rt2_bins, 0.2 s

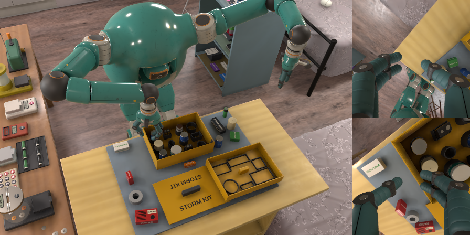R 402 -131 823, -2 -4 -100, 48 88 -4, 30, tips 0 -24 145, 12 23 146, -12 23 146. L 414 458 929, 0 0 -100, 64 -77 0, 32, tips 0 25 146, 12 -24 147, -12 -24 147. Base. Camera 1184 -361 1893, -59 26 -76, 37 93 3

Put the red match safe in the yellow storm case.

0 151 103 130 130 128 154 193 128 128 128 128 128 128 128 128 128 128 128 128 128 128 128 190 128 128 128 128 128 128 128 128 128 128 128 128
